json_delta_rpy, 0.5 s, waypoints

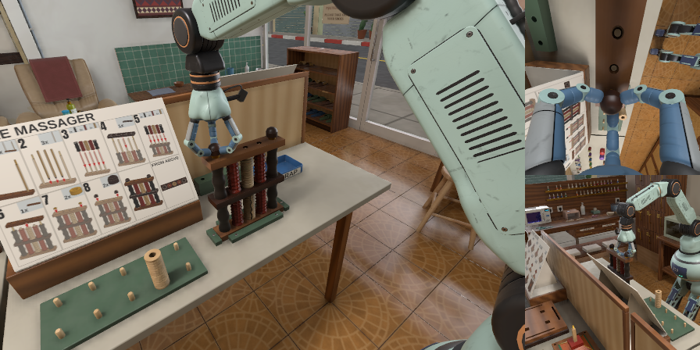R 550 83 1078, 0 -1 -100, -91 42 0, 25, tips 0 -22 132, 17 10 131, -17 10 132. Base. Camera 31 322 1360, 69 -50 -53, -59 -80 -2

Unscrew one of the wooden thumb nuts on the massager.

{"arm": {"position": {"x": 0.9, "y": -1.0, "z": 1.6}, "rotation": {"roll": 0.0, "pitch": 0.0, "yaw": 17.7}, "grip": 0.26, "thumb": {"thumb_x": 0.0, "thumb_y": -5.4, "thumb_z": 0.2}, "index": {"index_x": 5.5, "index_y": 3.1, "index_z": 0.2}, "middle": {"middle_x": -4.8, "middle_y": 2.7, "middle_z": 0.3}}, "base": {"forward": -0.7, "left": 0.0, "turn_left": 0.0}}
